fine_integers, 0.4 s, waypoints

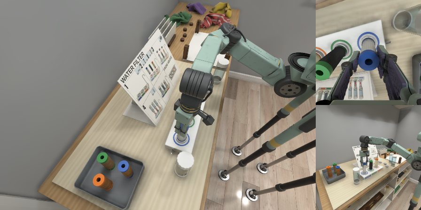R 471 472 150, 1 0 -100, -5 100 0, 36. Base. Camera 361 744 685, 39 -44 -81, -77 -64 -2
47064,47204,14993,-851,31345,74,3591,0,0,0

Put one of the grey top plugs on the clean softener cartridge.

47076,47177,14917,-851,31337,80,5611,-1,5,0
